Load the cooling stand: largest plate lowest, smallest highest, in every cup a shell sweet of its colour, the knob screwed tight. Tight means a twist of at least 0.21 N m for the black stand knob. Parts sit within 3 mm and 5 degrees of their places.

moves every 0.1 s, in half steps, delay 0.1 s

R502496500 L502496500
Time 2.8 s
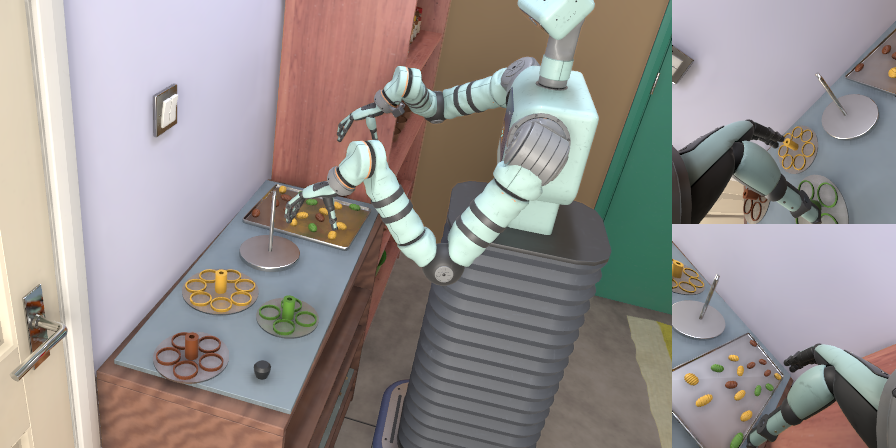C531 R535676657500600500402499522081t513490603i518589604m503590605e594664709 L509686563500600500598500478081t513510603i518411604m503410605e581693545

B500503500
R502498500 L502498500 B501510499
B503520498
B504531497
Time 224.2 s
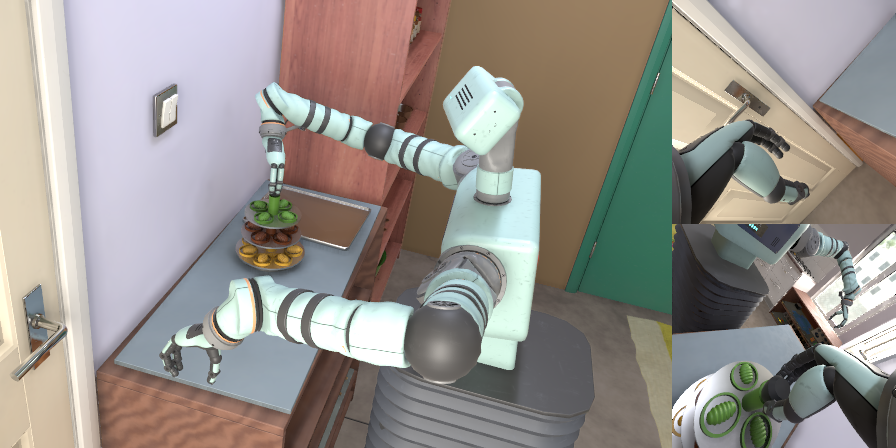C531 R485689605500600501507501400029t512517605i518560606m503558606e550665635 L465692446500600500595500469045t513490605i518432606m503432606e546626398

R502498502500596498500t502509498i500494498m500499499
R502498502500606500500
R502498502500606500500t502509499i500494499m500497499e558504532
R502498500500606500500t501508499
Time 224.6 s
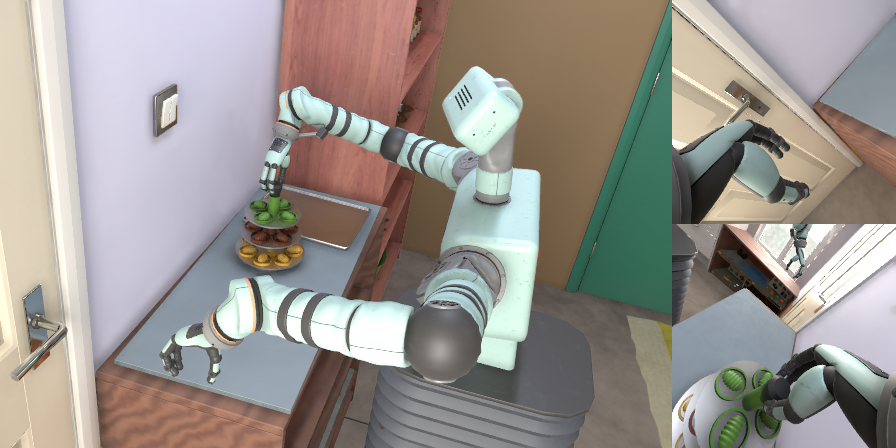C531 R485689605501600501444501417028t512519604i518559605m503559605e562669643 L466692446500600500595500469045t513490605i518432606m503432606e546626398

R502498500500608500500i499493499
R502500500500608500500e507474509
R500500500500606502500
R500500502500606502500
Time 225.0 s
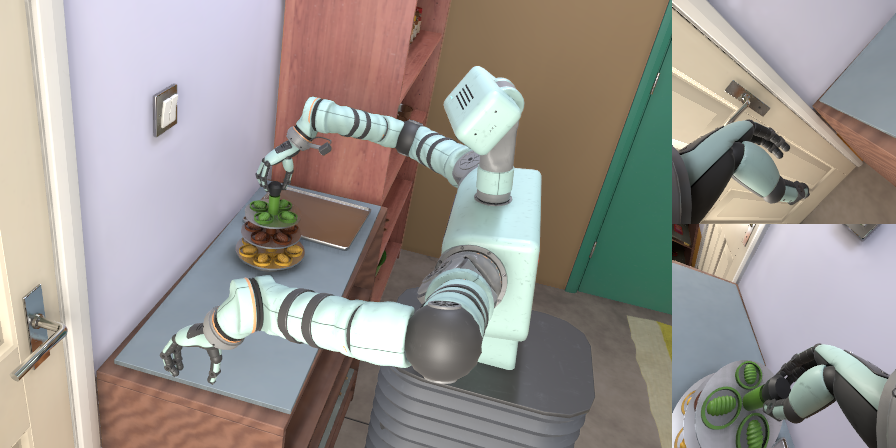C531 R485689605501600500402501483028t512519605i518559606m503558605e568664647 L466692446500600500595500470045t513490605i518432606m503432606e546626398

R500500502500608500500
R500500502500608498500
R500498502502604500500
R502498502502582500500
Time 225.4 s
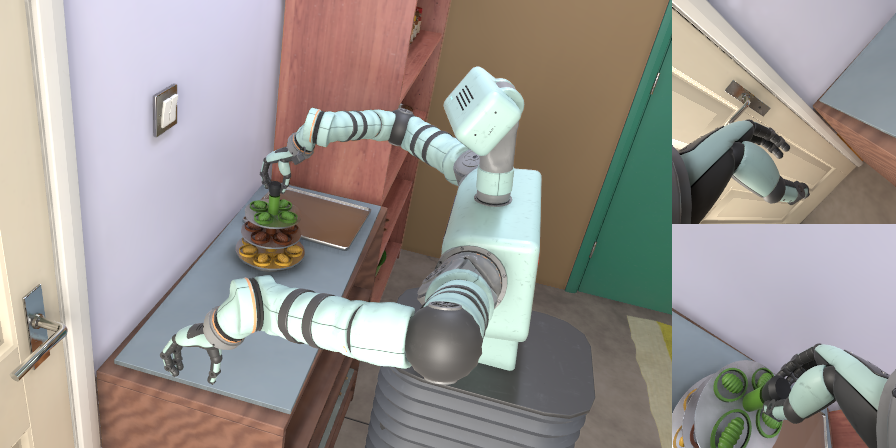C531 R485689605501600499419501559028t512518605i518559605m503558605e558655642 L466692446500600500595500470045t513490605i518432606m503432606e546626398

R502498502502556500500
R502498502502530500500
hold
hold
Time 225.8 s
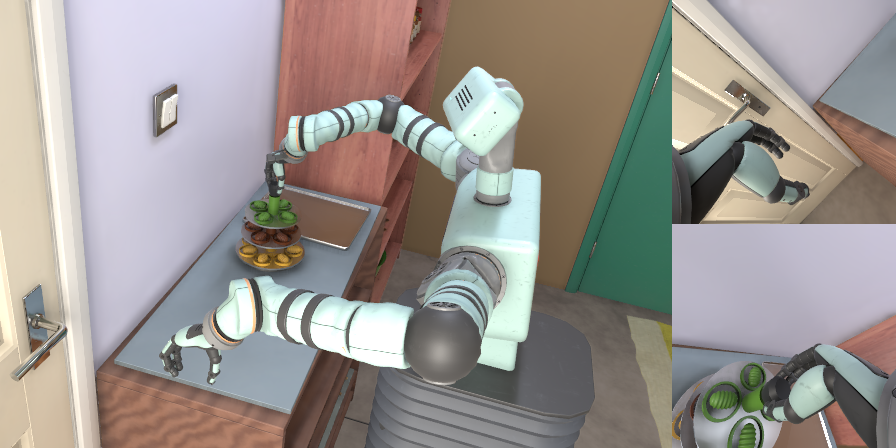C531 R485689605500600501453499588028t512518605i517558605m503558605e551646636 L465692446500600500595500469045t513490605i518432606m503432606e546626398

hold
R502498502t501505500i500498500m500499500
R502496502t499500500i500499500m500500501
R502496502500494500500t500499500i500501500m500501500
R502498502500486500500t500499500i500502500m500502500e505522505
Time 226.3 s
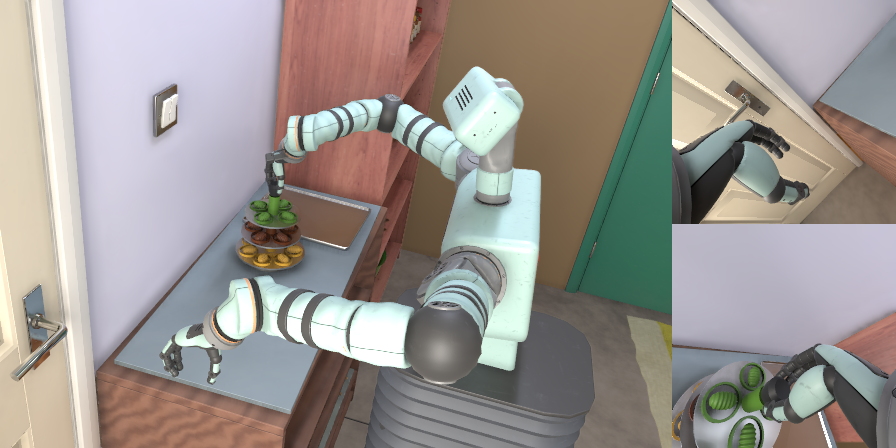C531 R485688605500600501452500588030t511516605i518559606m503558606e551646636 L465692446500600500595500469045t513490605i518432606m503432606e546626398

R502498502498468500500t500498500i500503500m500503500
R502498502498448500500t500498500i500503500m500504500
R504500501498424500500t500496500i500504500m500504500
R504498499498404500500
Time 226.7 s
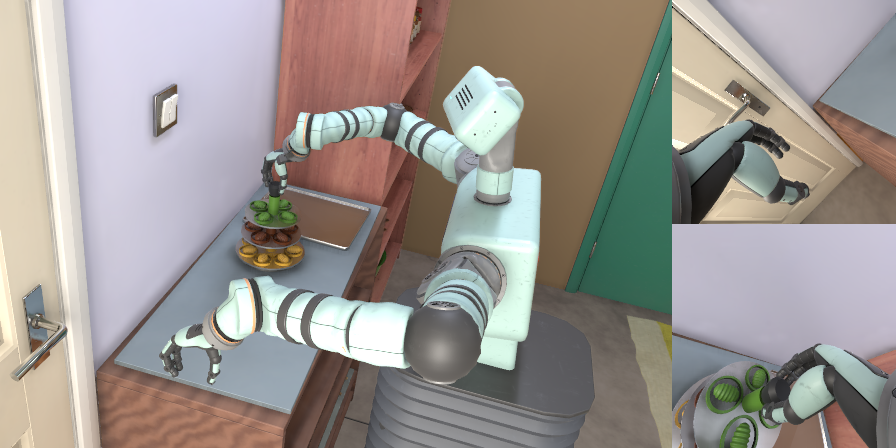C531 R485689605501600500428501570035t512514605i518562606m503561606e554653640 L465692446500600500595500469045t513490605i518432606m503432606e546626398

R504496501500394502500t501499500
R504496501498392502500t501501500m500501500
R502496500498392502500
R502496500498392502500
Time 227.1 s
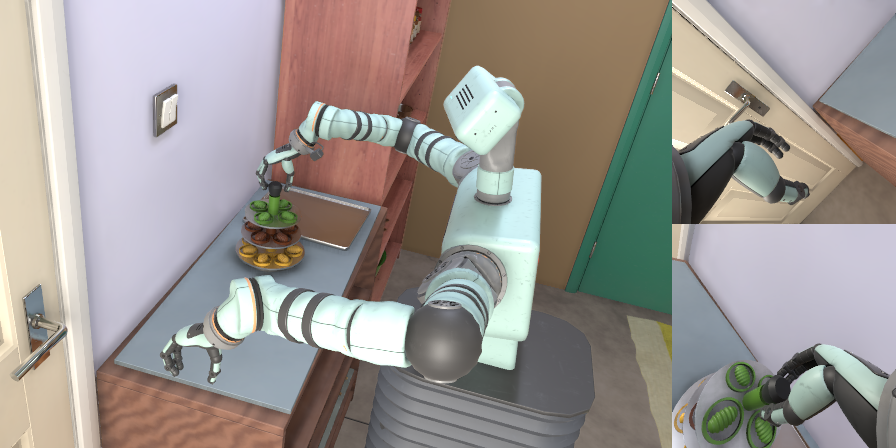C531 R485689605501600500400501498039t512513605i518564606m503564606e566663646 L466692446500600500595500469045t513490605i518432606m503432606e546626398

R502496500498392502500t500501500
R502496500498392502500e469528481
R502498500498392502500
R502498500500392502500
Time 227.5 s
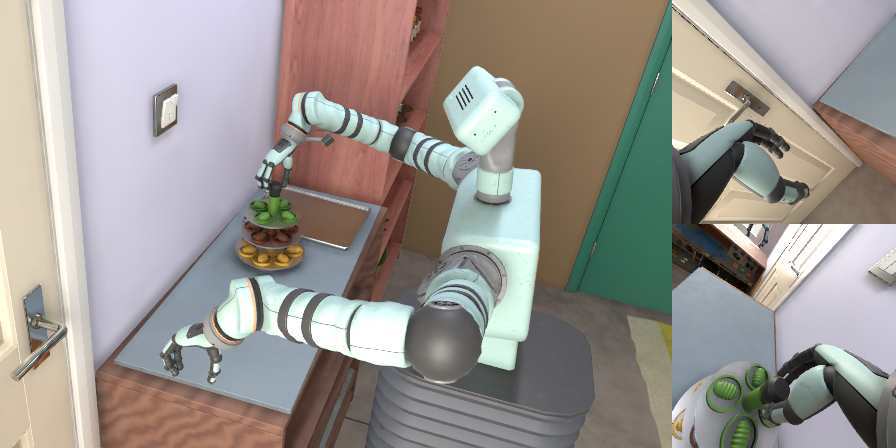C531 R485689605500600500433500426038t512514605i518564606m503564606e566669645 L466692446500600500595500470045t513490605i518432606m503432606e546626398

R504494499500392502500
R504494499500398500500
R502496500500420502500
R502498500502448502500
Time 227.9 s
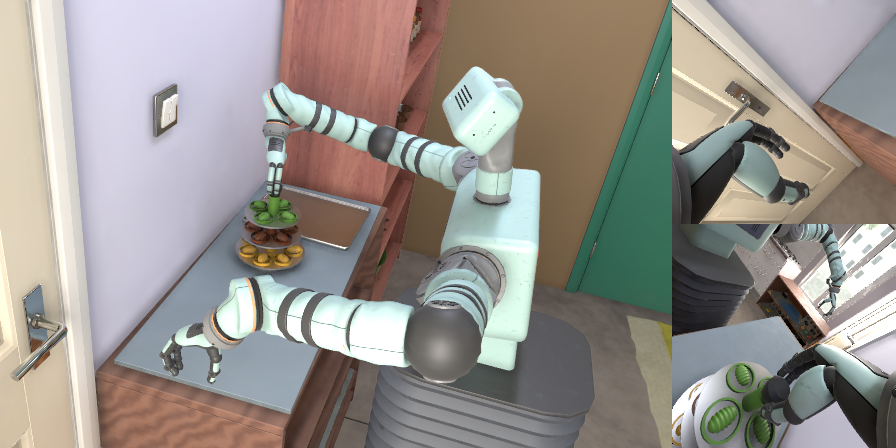C531 R485688605500600499503499400038t512514605i518564606m503564606e552666637 L465692446500600500595500469045t513490605i518432606m503432606e546626398

R504498501502474500500
R504496501502492500500
hold
hold
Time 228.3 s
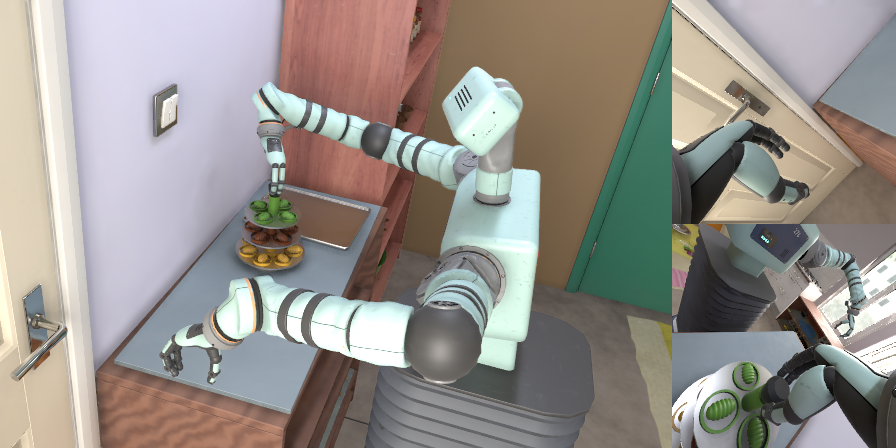C531 R485688605500600500521500402038t512514605i518564606m503564606e547663633 L466692446500600500595500469045t513490605i518432606m503432606e546626398

R502498502t500505500i500496500m500497500
R502500502500502500500t500507500i500494500m500494500
R504500499500508500500i500494500
R504498499500518500500t500507500i500494500m500494500
R504496501500532500500t500502499i500499499
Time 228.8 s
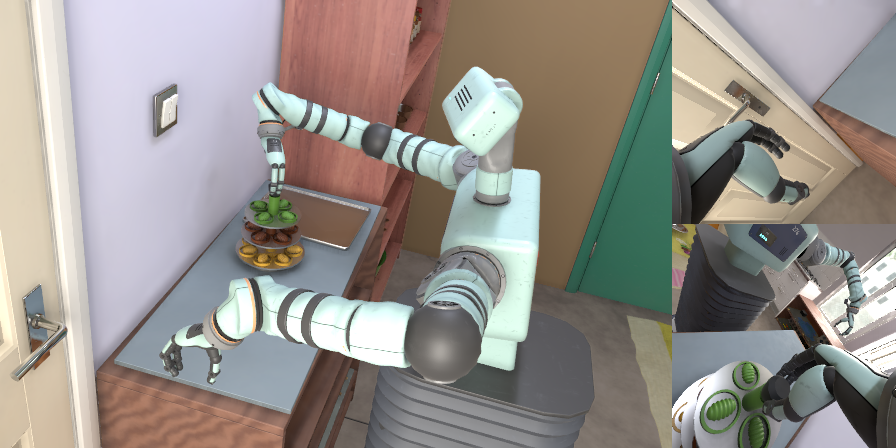C531 R485689605500600500518500402030t512518605i518560606m503560606e548664633 L465692446500600500595500469045t513490605i518432606m503432606e546626398

R502496502500548500500t501507498i500496499m501498499
R502498502500572500500t502510497i500494498e545528529
R502498502500594500500t502510498
R502498500500604500500m500497499
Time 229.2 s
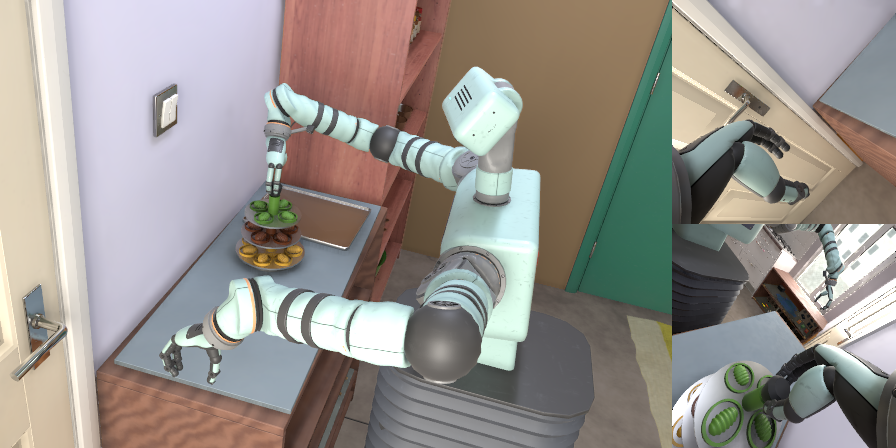C531 R485689605500600501481501402028t512519605i518560605m504559606e555668638 L465692446500600500595500469045t513490605i518432606m503432606e546626398

R502498500500606500500
R502498500500606500500e544490525
R502498500500606500500
R502498500500608500500
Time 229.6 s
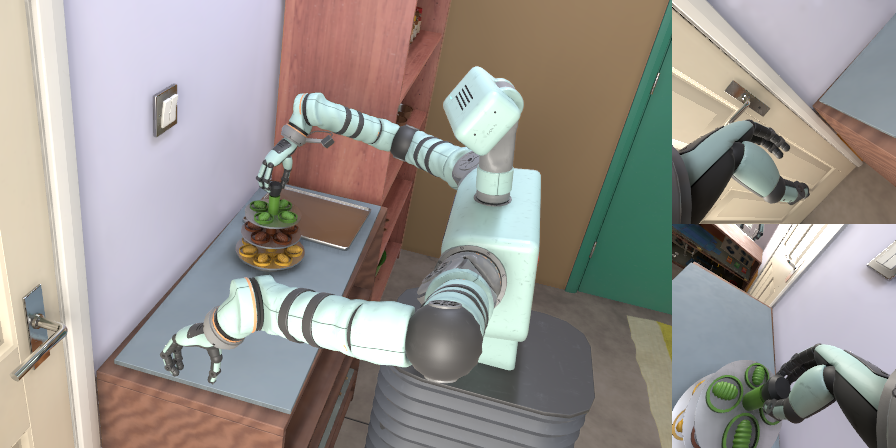C531 R485689605501600501416501445028t512519605i518560605m503559605e567668646 L466692446500600500595500470045t513490605i518432606m503432606e546626398

R502498500500608500500e485472496
R500500500500608500500
R500500502500608500500
R500498502500608500500
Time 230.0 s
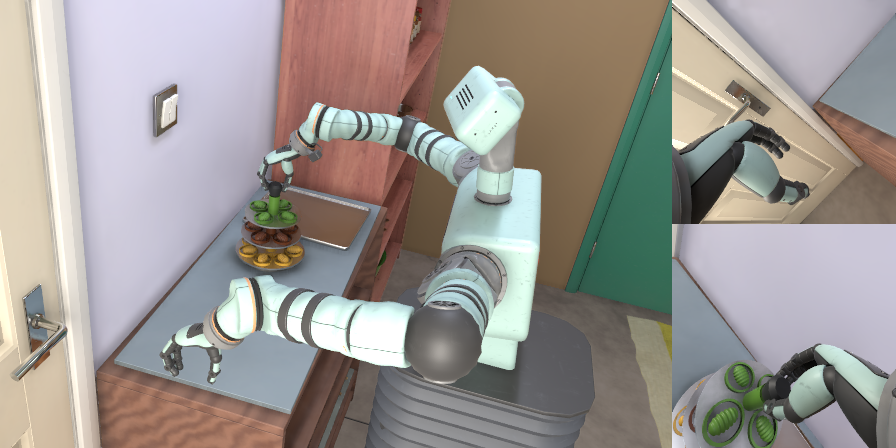C531 R485689605500600500403500523027t512519605i518559605m503558605e565661646 L466692446500600500595500470045t513490605i518432606m503432606e546626398

R500498502502602500500
R500498502502582500500
R501498504502556500500
R501498504500530500500
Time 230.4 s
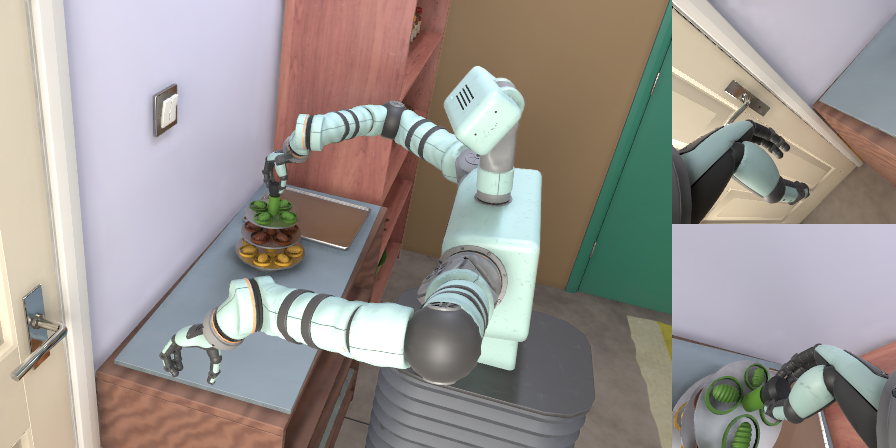C531 R485689605500600500446499584028t512518605i518559605m503558605e551648637 L465692446500600500595500469045t513490605i518432606m503432606e546626398

hold
hold
R502496502t502508499i499497500m500499500
R502496502500498498500t501503500i500499500
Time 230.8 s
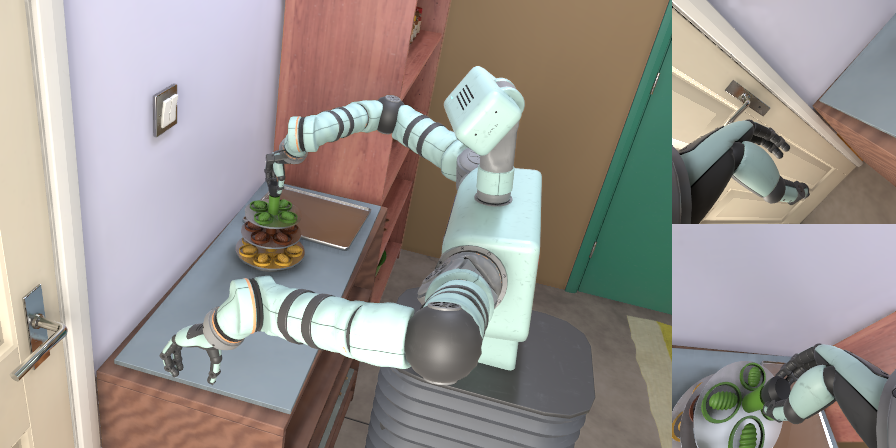C531 R485689605499600500454499589028t512518605i518558605m503558605e551647636 L466692446500600500595500469045t513490605i518432606m503432606e546626398

R500496502500494498500t500499500i500501500m500501500
R502496502500486500500t500499500m500501500
R502498502498468500500t500499500i500502500m500503500
R502500502498450498500t500498500i500503500m500503500e528550524
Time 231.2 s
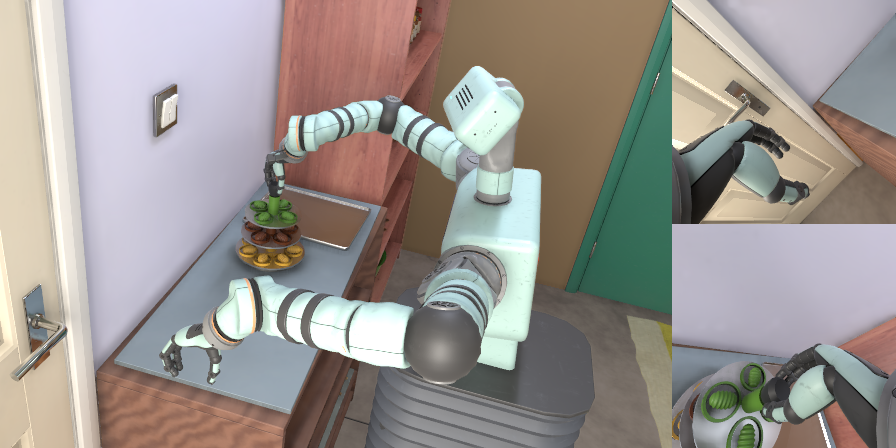C531 R485688605500600501449499586031t512516605i518559605m503559605e551647637 L465692446500600500595500469045t513490605i518432606m503432606e546626398

R504498501498424500500t500497500i500503500m500504500
R504498499498404500500t499497500
R504496501500394502500t500499500i500502500m500503500
R504496501498392502500
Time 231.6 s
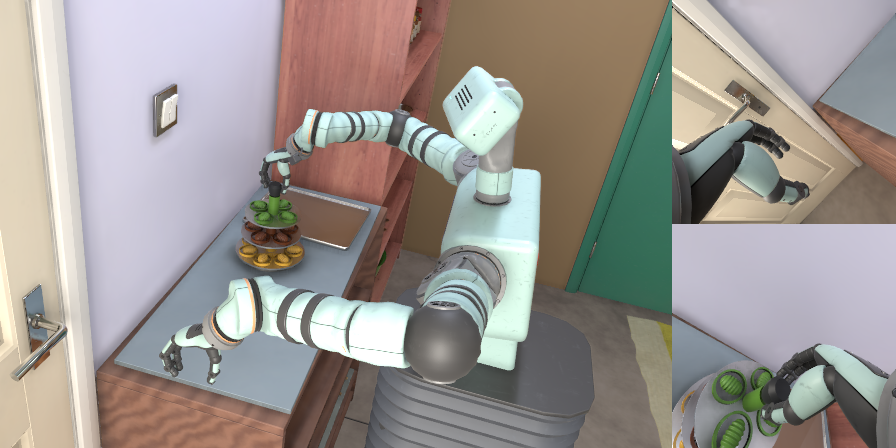C531 R485689605501600500412501548037t512513605i518562605m503562605e560659643 L465692446500600500595500469045t513490605i518432606m503432606e546626398

R504496499498392502500t501501500
R502496500498392502500
R502496500498392500500
R502498500498392500500i500501500e468526479
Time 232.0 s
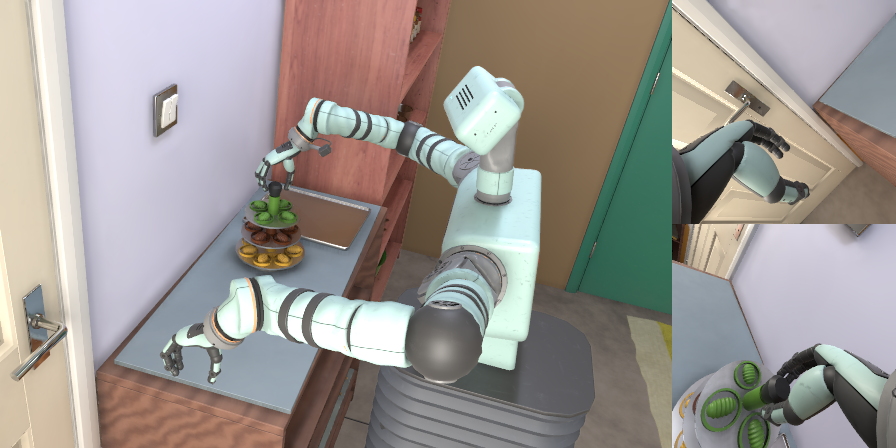C531 R485688605501600501409501459038t512513605i518563605m503564605e568667646 L466692446500600500595500469045t513490605i518432606m503432606e546626398

R502498500498392502500t500501500
R502496500498392502500
R504496499500392502500
R504496499500396502500
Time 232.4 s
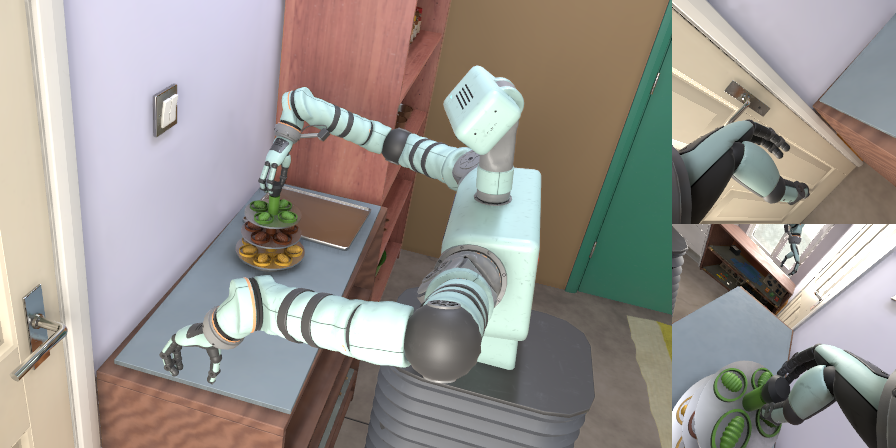C531 R485689605500600500458500409038t512514605i518564605m503564605e559669641 L466692446500600500595500469045t513490605i518432606m503432606e546626398

R502496500500420502500
R502496502502448502500
R504496501502474500500
hold
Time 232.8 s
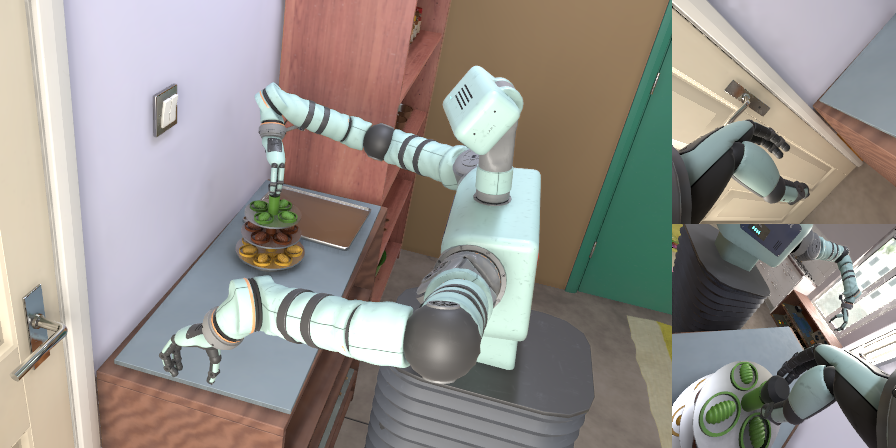C531 R485689605500600499517499401037t513514605i518564605m503564605e548664634 L465692446500600500595500469045t513490605i518432606m503432606e546626398

R502498502502500500500
R502498502
Rt500504500i500497500m500497500
Rt500507500i500495500m500495500
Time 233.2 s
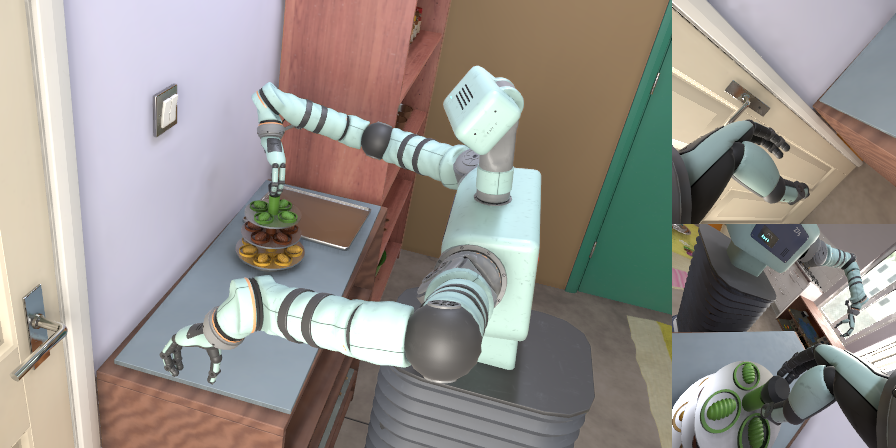C531 R485689605500600500521500402037t513514605i518564605m503564605e547663633 L466692446500600500595500469045t513490605i518432606m503432606e546626398

R502500502500502500500m500495500
R502500502500508500500t500506499i500495500m500494500
R502498500500516500500t500502499i500499500m500499500
R504498499500532500500t501506498i499497499m500498499
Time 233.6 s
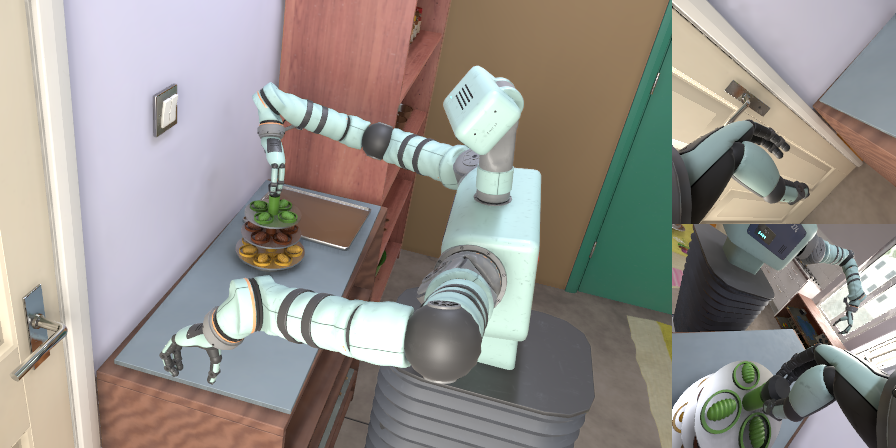C531 R485689605500600500514500401029t512518605i518561606m503559606e548664634 L466692446500600500595500469045t513490605i518432606m503432606e546626398

R504498499500548500500t501510498i499496499
R502498502500572500500e545530531
R502498500500594500500
R502498500500606500500t501508498
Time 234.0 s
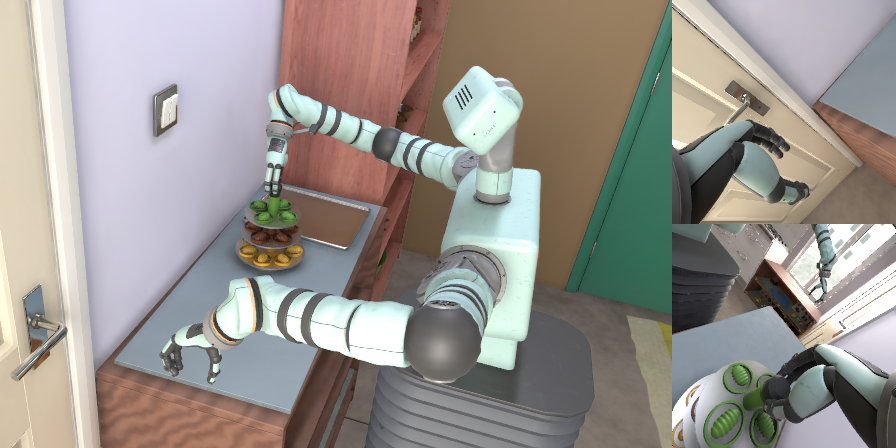C531 R485689605501600501472501404028t513519605i518560605m503560605e555668638 L466692446500600500595500469045t513490605i518432606m503432606e546626398

R502498500500606500500
R500498500500606500500e542490524
R500500500500606500500
R500500500500606500500
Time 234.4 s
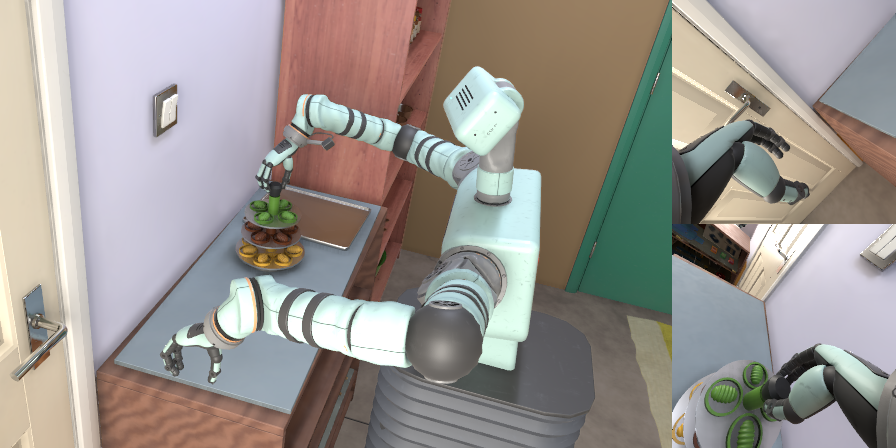C531 R485689605501600501411501454028t513519604i518560605m503560605e567668646 L466692446500600500595500470045t513490605i518432606m503432606e546626398

R500500500500608500500e483470497
R498500500500608500500
R498500502500608500500
R501500504500608500500
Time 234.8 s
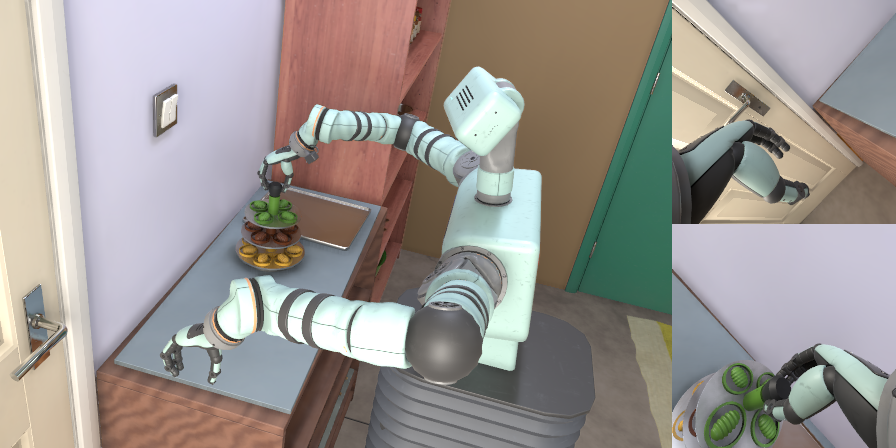C531 R485689605501600500405500532028t512519604i518560605m503559605e565661646 L466692446500600500595500470045t513490605i518432606m503432606e546626398

R501498504502602500500
R499498504502582500500
R501498504502556500500
R501498504500530498500t501509499
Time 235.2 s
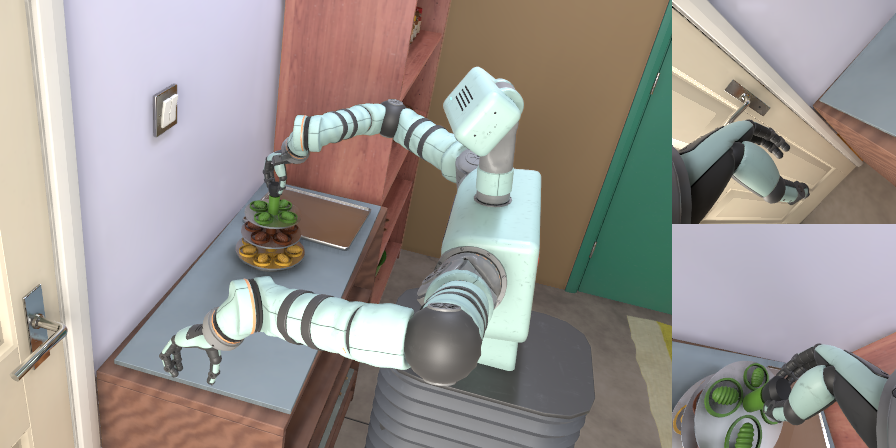C531 R485689605499600501449499586028t512518604i518559605m503559605e551648637 L466692446500600500595500469045t513490605i518432606m503432606e546626398

Rt502509499
hold
R503498504
Rt502507499i500499500
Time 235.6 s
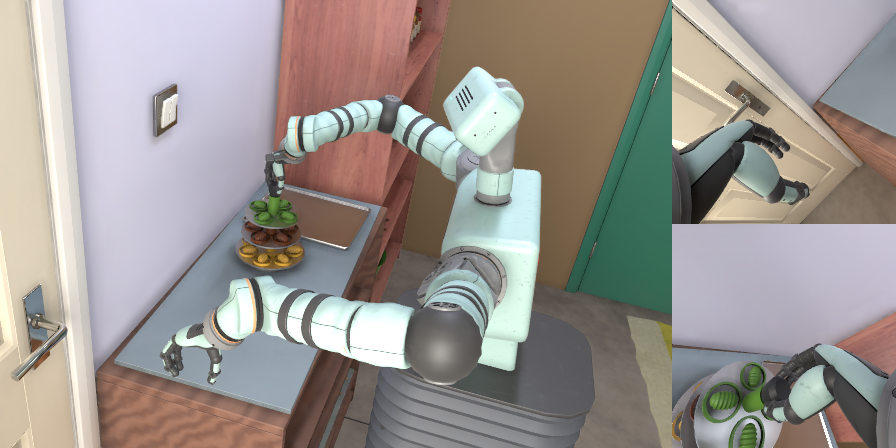C531 R485689605500600500453500589029t512518605i518559605m503559605e550647636 L466692446500600500595500469045t513490605i518432606m503432606e546626398

Rt500502500
Rt500499500i500501500m500501500
R502496502500494500500t500499500i500501500m500502500
R502496502500486500500t500498500i500502500m500503500
R502498502500470500500t500498500i500503500m500503500e517536516
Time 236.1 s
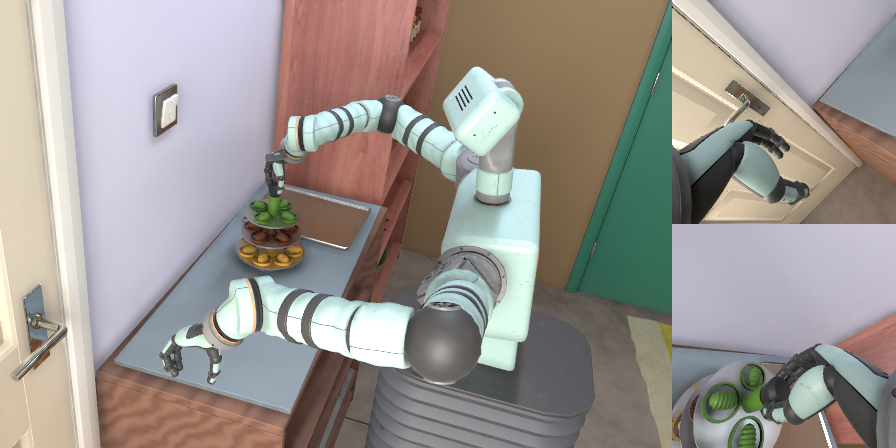C531 R485689605500600501452499588031t512516605i518560605m503559605e551647637 L465692446500600500595500469045t513490605i518432606m503432606e546626398

R502500502498450498500t500498500i500503500m500503500
R504500501498424498500
R504498499498402500500m500502500
R504496499498394502500t501500500i500501500
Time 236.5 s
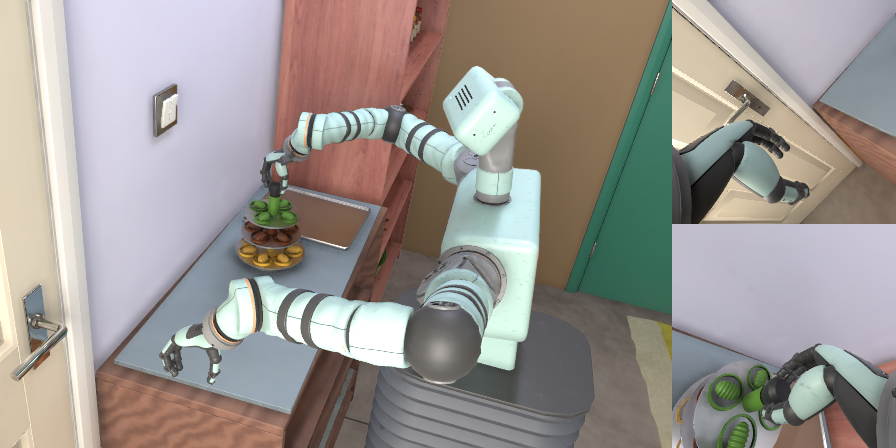C531 R485689605501600500423501564037t512514605i518563605m503563605e557656641 L465692446500600500595500469045t513490605i518432606m503432606e546626398

R504496501498392502500t501501500
R502496502498392502500i500501500
R502496500498392502500
R502496500498392500500
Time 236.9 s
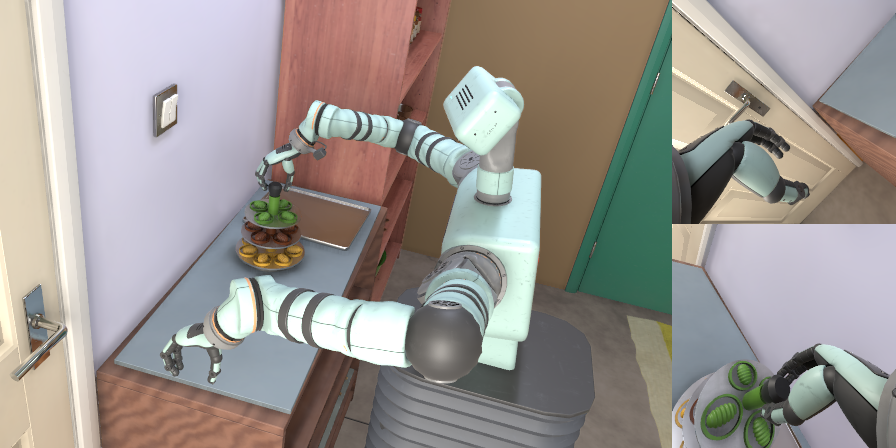C531 R485689605501600501401501488037t513514605i518564605m503564605e568665647 L466692446500600500595500469045t513490605i518432606m503432606e546626398

R502496500498392500500e468526479
R502496500498392502500
R502498500500392502500
R504498499500392502500
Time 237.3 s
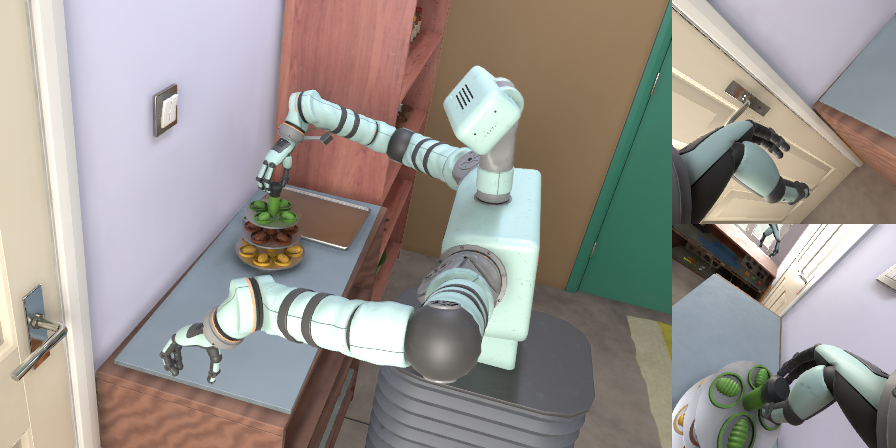C531 R485689605501600500440500420037t513514605i518564605m503564605e563670643 L466692446500600500595500469045t513490605i518432606m503432606e546626398

R504496499500396502500
R502496500500420502500
R502496500502448500500
R504496501502474500500
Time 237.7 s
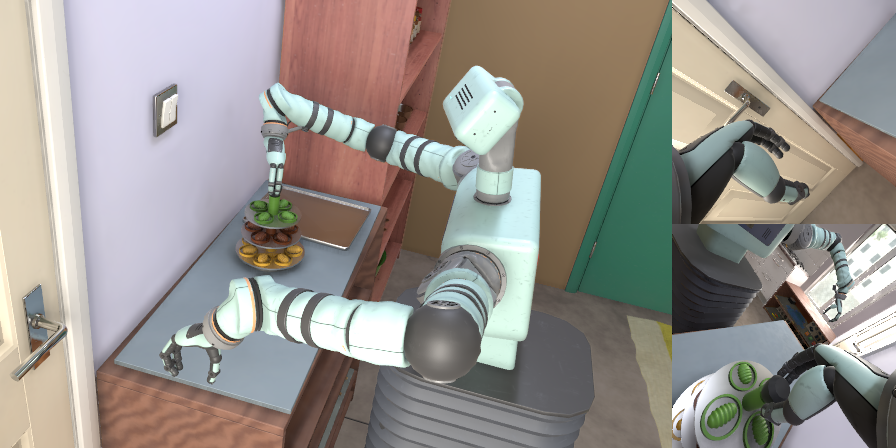C531 R485689605500600499509499400037t513514605i518564605m503564605e549665635 L465692446500600500595500469045t513490605i518432606m503432606e546626398

hold
hold
hold
Rt500504500i500498500m500498500
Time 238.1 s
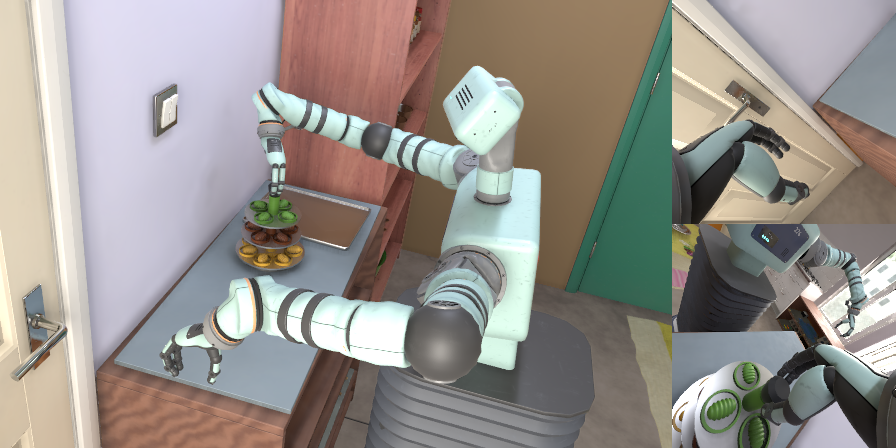C531 R485689605500600500521500402037t513514605i518564605m503564605e547663633 L466692446500600500595500469045t513490605i518432606m503432606e546626398

R502500500500502500500t500506500i500495500m500495500
R502498500500508500500
R502496500500516500500t500505500i500495500m500495500
R504496499500532500500t500500499i500501500m500495500
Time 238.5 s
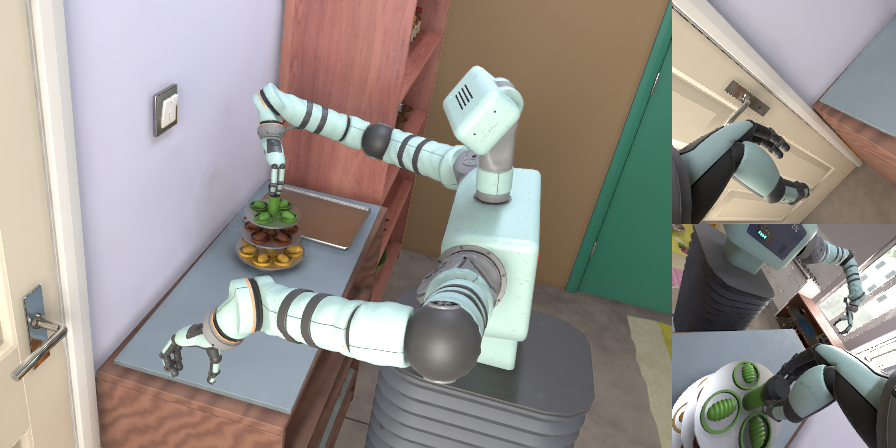C531 R485689605500600500514500401030t513518605i518561605m503560605e548664634 L465692446500600500595500469045t513490605i518432606m503432606e546626398

R504498499500548500500t500502499i500499500m501500500
R502498502500572500500t501507498i500497499m500500499e547530531
R502498502500596500500t501510498i500495499m500499499
R502498500500606500500
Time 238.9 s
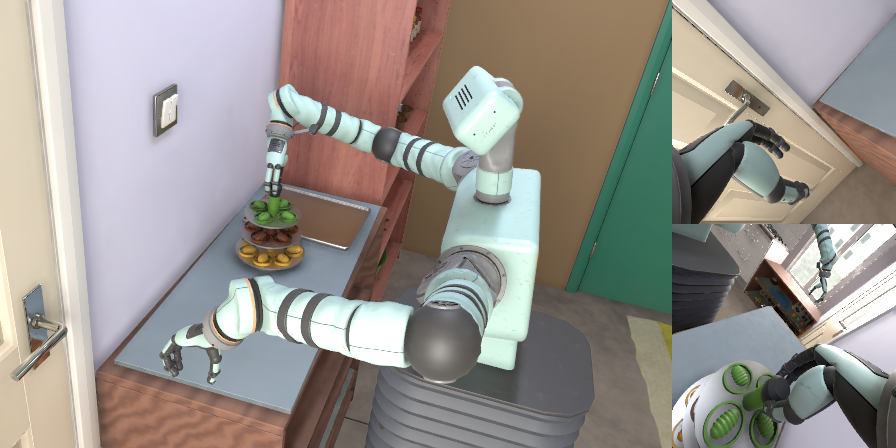C531 R485689605501600501471501404029t512518604i518560605m504560605e555668638 L466692446500600500595500469045t513490605i518432606m503432606e546626398

R502496500500606500500t501508499
R502498500500604500500e542490524
R500498500500606500500
R500498500500606500500
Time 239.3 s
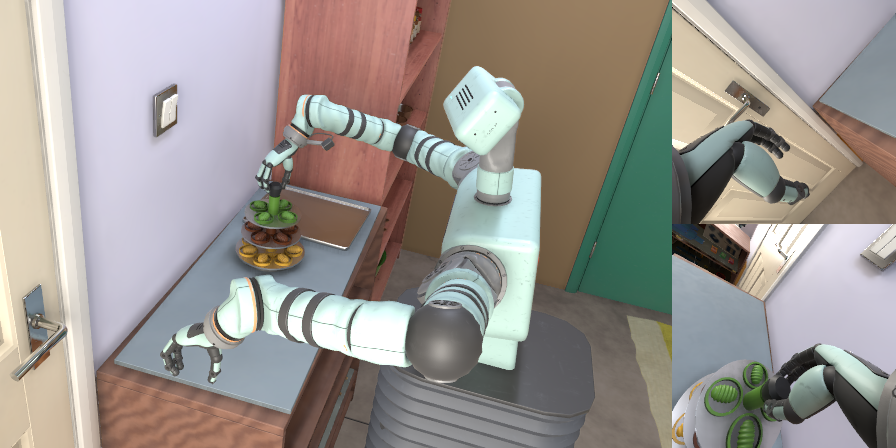C531 R485689605501600501411501454028t512519604i518560605m503559605e567668646 L466692446500600500595500469045t513490605i518432606m503432606e546626398

R500498500500606500500e483472497
R500500500500608500500
R500500502500608500500
R498498502500608500500
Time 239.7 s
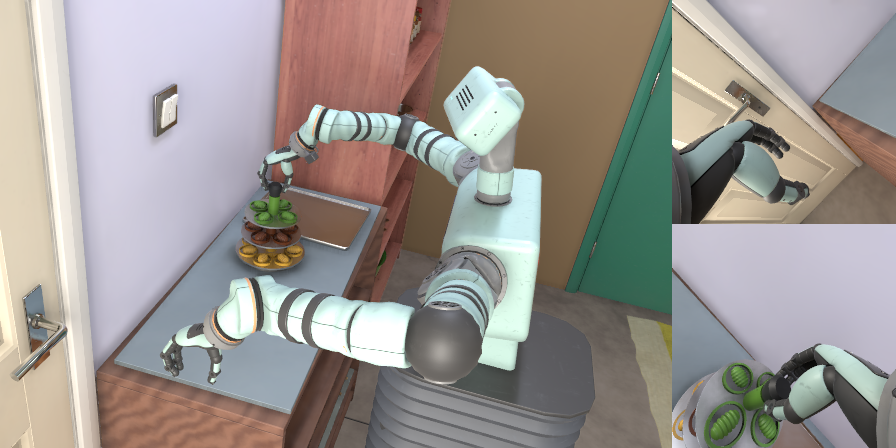C531 R485689605501600500405501532028t512519604i518560605m503559605e565661646 L466692446500600500595500470045t513490605i518432606m503432606e546626398

R498498502502604500500
R501498504502582500500
R501498504502556500500
R501498504500530500500
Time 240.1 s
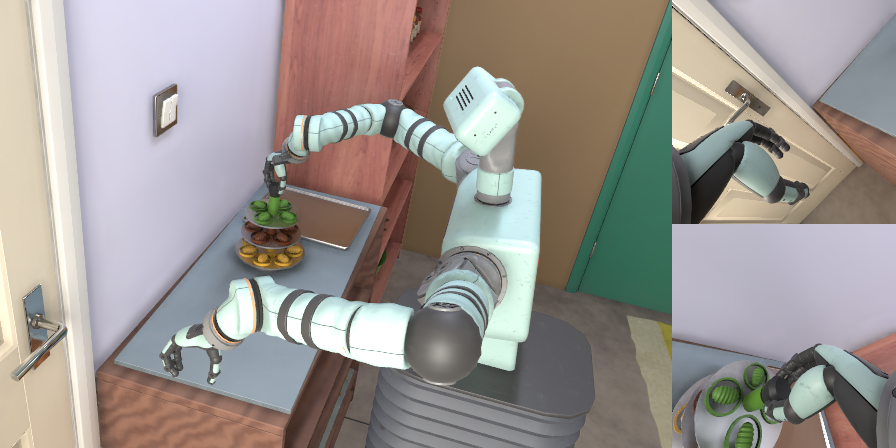C531 R485689605500600500446500584028t511518604i518559605m503559605e553650638 L466692446500600500595500469045t513490605i518432606m503432606e546626398

Rt503509499
R501498504500502498500
hold
Rt504509499i499498500
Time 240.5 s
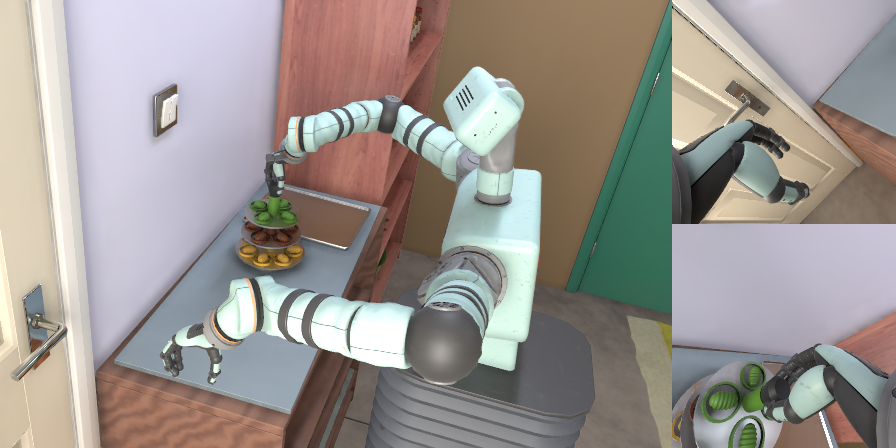C531 R485689605500600500454499589029t512517605i518559605m503558605e550647636 L466692446500600500595500469045t513490605i518432606m503432606e546626398

Rt503507499
R500498502t501502500i500499500
R500496502t499499500i501500500m500501500
R502496502500494500500t500499500i501501500m500502500
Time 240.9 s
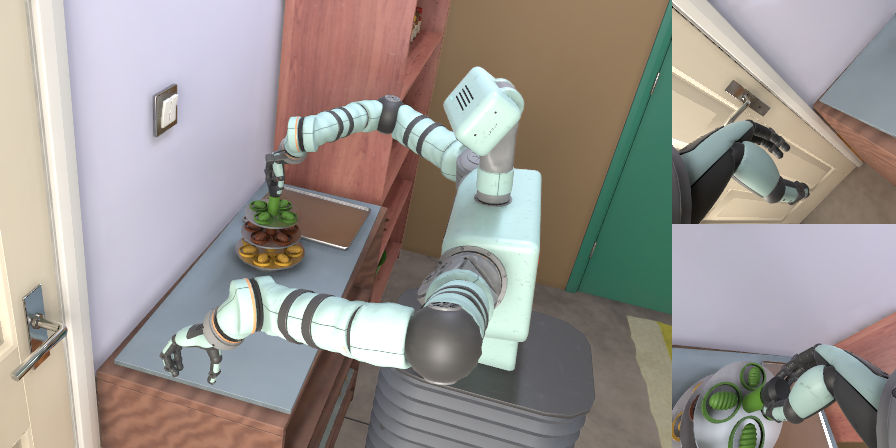C531 R485689605500600501454499589030t512517605i518559605m503558605e550647636 L466692446500600500595500469045t513490605i518432606m503432606e546626398

R502498502500486500500t500499500i500502500m500503500
R502498502498468498500t500498500i500503500m500503500e517536516
R504498501498448498500t500497500i500503500m500503500
R504500501498424500500
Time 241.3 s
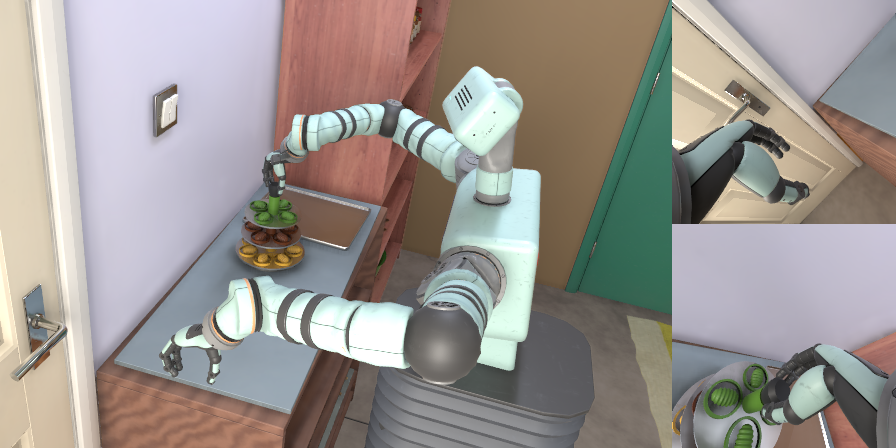C531 R484689605500600500438500579035t512514605i518561605m503561605e552650638 L465692446500600500595500469045t513490605i518432606m503432606e546626398

R504498499498404500500t500499499i500502500m500502500
R504496499500394502500t501501499
R504496499500392502500
R502498500498392500500t501501500
